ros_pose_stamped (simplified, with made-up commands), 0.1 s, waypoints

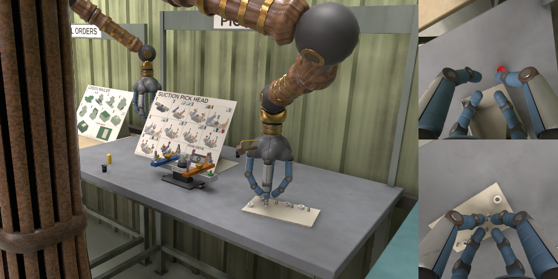R 430 -414 60, 0 0 -100, 91 42 0, 24, tips 0 -21 179, 22 0 179, 0 22 178, -21 0 179. L 686 395 139, 0 0 -100, 93 36 0, 42, tips 0 31 179, 31 0 178, 0 -30 179, -30 0 179. Base. Camera -523 -940 507, 76 60 -26, 63 -78 3
right_pose: {position: {x: 0.4299, y: -0.4145, z: 0.0598}, orientation: {x: 0.539, y: 0.842, z: 0.001, w: 0.000}}
right_gripper: {position: 0.0235}
right_thumb: {thumb_x: 0.0000, thumb_y: -0.0215, thumb_z: 0.1790}
right_index: {index_x: 0.0215, index_y: -0.0001, index_z: 0.1789}
right_middle: {middle_x: 0.0000, middle_y: 0.0216, middle_z: 0.1784}
right_ring: {ring_x: -0.0213, ring_y: -0.0002, ring_z: 0.1794}
left_pose: {position: {x: 0.6859, y: 0.3953, z: 0.1389}, orientation: {x: -0.564, y: -0.826, z: -0.001, w: 0.002}}
left_gripper: {position: 0.0419}
left_thumb: {thumb_x: 0.0000, thumb_y: 0.0312, thumb_z: 0.1790}
left_index: {index_x: 0.0306, index_y: -0.0002, index_z: 0.1785}
left_middle: {middle_x: -0.0004, middle_y: -0.0303, middle_z: 0.1790}
left_ring: {ring_x: -0.0304, ring_y: 0.0001, ring_z: 0.1788}
base: {forward: 0.0000, left: 0.0000, turn_left: 0.000}

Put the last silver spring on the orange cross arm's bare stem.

right_pose: {position: {x: 0.4304, y: -0.4140, z: 0.0420}, orientation: {x: 0.537, y: 0.844, z: -0.001, w: -0.001}}
right_gripper: {position: 0.0238}
right_thumb: {thumb_x: 0.0000, thumb_y: -0.0216, thumb_z: 0.1790}
right_index: {index_x: 0.0221, index_y: -0.0001, index_z: 0.1791}
right_middle: {middle_x: 0.0000, middle_y: 0.0218, middle_z: 0.1784}
right_ring: {ring_x: -0.0218, ring_y: -0.0002, ring_z: 0.1796}
left_pose: {position: {x: 0.6861, y: 0.3950, z: 0.1387}, orientation: {x: -0.567, y: -0.824, z: -0.001, w: 0.002}}
left_gripper: {position: 0.0426}
left_thumb: {thumb_x: 0.0000, thumb_y: 0.0316, thumb_z: 0.1790}
left_index: {index_x: 0.0310, index_y: -0.0008, index_z: 0.1787}
left_middle: {middle_x: -0.0008, middle_y: -0.0307, middle_z: 0.1791}
left_ring: {ring_x: -0.0304, ring_y: -0.0001, ring_z: 0.1792}
base: {forward: 0.0003, left: 0.0001, turn_left: 0.000}
